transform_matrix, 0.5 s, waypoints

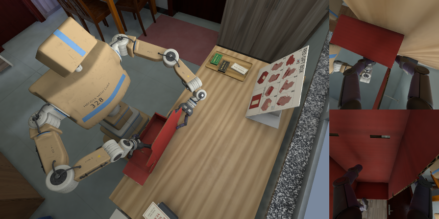R 374 -66 29, -2 48 -88, -100 -4 0, 104, tips 0 -61 146, 0 60 147. L 477 104 67, -24 -90 -37, 91 -7 -40, 50, tips 0 34 145, 0 -33 147. Base. Camera 701 -179 962, -32 33 -89, 83 54 -10
right matrix: 0.036 -0.999 -0.017 0.374 -0.876 -0.040 0.480 -0.066 -0.481 -0.002 -0.877 0.029; gripper: 0.104; thumb: 0.000 -0.061 0.146; index: 0.000 0.060 0.147
left matrix: -0.337 0.911 -0.236 0.477 0.429 -0.075 -0.900 0.104 -0.838 -0.405 -0.366 0.067; gripper: 0.050; thumb: 0.000 0.034 0.145; index: 0.000 -0.033 0.147
base: 0.000 0.000 0.000

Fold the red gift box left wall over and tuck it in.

right matrix: 0.029 -0.999 -0.024 0.364 -0.848 -0.037 0.529 -0.158 -0.530 0.006 -0.848 0.031; gripper: 0.074; thumb: 0.000 -0.047 0.146; index: 0.000 0.040 0.147
left matrix: -0.322 0.923 -0.210 0.495 0.460 -0.041 -0.887 0.148 -0.827 -0.383 -0.412 0.092; gripper: 0.019; thumb: 0.000 0.018 0.142; index: 0.000 -0.008 0.140
